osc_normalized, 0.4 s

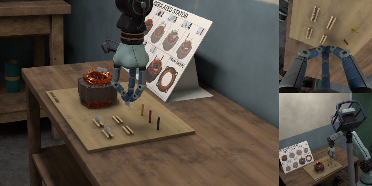R 505 134 914, 0 0 -100, 99 15 0, 0, tips 0 -9 147, 6 3 146, -6 4 146. Base. Camera 269 -906 1349, 23 90 -37, 97 -22 5

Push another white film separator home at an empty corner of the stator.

[-0.056, 0.460, 0.337, -0.003, -0.003, -0.396, 1.00, 0.000, 0.000, 0.000, 0.000, 0.000, 0.000, 0.000, 0.000, 0.000, 0.000, 0.000, 0.000]
